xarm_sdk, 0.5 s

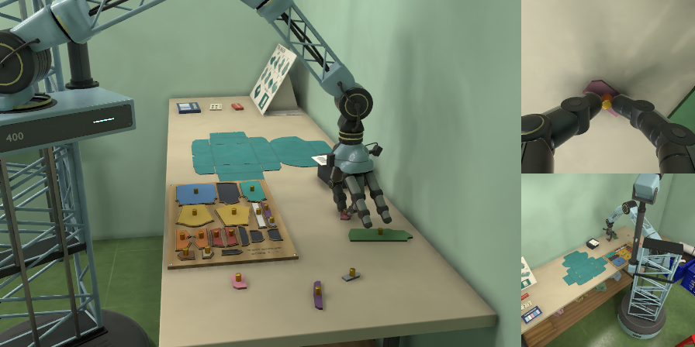R 555 608 21, 0 0 -100, 97 -25 0, 9, tips 0 -19 176, 30 122 160, 0 14 179, -30 124 157. Base. Camera 1325 -372 582, -70 62 -36, 66 75 0
arm.set_servo_cartesian([555.3, 608.1, 21.1, 179.9, 0.1, 75.6])
arm.set_gripper_position(50)
arm.move_thumb(0.0, -18.7, 176.0)
arm.move_index(30.3, 121.8, 159.6)
arm.move_middle(0.0, 13.7, 178.5)
arm.move_ring(-30.3, 124.3, 157.2)
base.move(0.0, 0.0, 0.0)

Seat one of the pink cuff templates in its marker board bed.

arm.set_servo_cartesian([554.4, 606.0, 30.2, 179.8, 0.1, 75.6])
arm.set_gripper_position(0)
arm.move_thumb(0.0, -9.7, 171.9)
arm.move_index(30.3, 110.1, 168.7)
arm.move_middle(0.0, -1.4, 171.6)
arm.move_ring(-30.3, 110.3, 168.3)
base.move(0.1, 0.0, 0.0)
